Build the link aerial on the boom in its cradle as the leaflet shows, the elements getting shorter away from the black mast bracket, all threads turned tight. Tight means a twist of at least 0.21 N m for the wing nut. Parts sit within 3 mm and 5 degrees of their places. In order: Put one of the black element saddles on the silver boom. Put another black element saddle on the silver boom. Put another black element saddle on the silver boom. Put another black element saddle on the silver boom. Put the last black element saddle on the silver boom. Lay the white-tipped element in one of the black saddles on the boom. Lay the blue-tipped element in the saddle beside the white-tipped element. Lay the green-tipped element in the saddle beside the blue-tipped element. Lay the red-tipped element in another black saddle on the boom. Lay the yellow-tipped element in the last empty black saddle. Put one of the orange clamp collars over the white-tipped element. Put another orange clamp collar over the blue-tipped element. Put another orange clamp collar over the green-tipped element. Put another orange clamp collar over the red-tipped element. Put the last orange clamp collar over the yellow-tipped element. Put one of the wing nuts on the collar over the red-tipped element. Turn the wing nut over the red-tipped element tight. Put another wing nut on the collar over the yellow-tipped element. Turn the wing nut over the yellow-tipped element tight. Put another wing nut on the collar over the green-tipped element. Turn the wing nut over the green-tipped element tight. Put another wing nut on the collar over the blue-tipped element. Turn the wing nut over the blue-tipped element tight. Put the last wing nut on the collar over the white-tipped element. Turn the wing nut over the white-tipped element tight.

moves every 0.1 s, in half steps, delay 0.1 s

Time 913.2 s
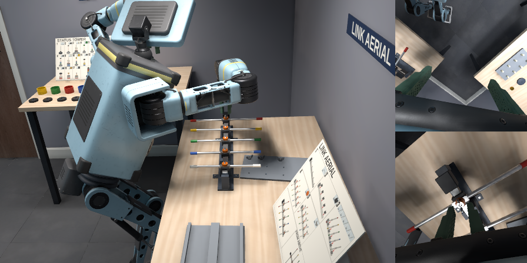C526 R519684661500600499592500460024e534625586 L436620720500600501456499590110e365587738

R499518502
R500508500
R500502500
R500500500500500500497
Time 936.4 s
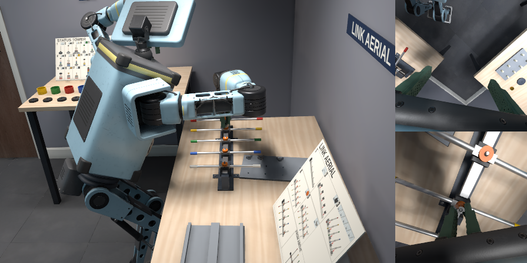C526 R517687636501600500415501448015e538627563 L436620720500600501456499590110e365587738

hold
R498500499500504500510
R498500499500504500509
R500494500
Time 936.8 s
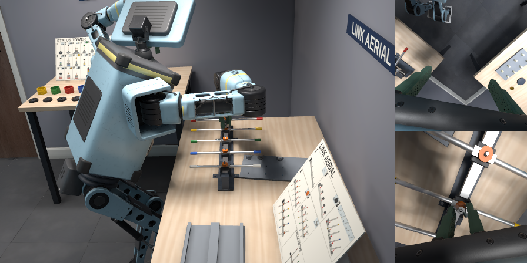C526 R517687636500600500414500449025e538627562 L436620720500600501456499590110e365587738

R500474500
R500452500
R499442502
R499448502
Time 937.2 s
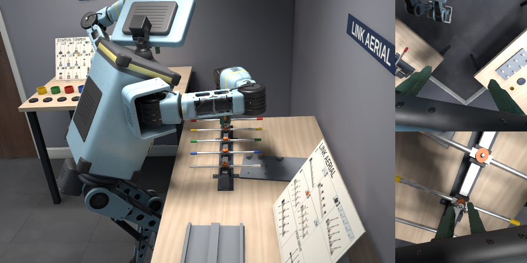C526 R517680636500600500414500449024e538623562 L436620720500600501456499590110e365587738

R500470500
R500490500
hold
hold
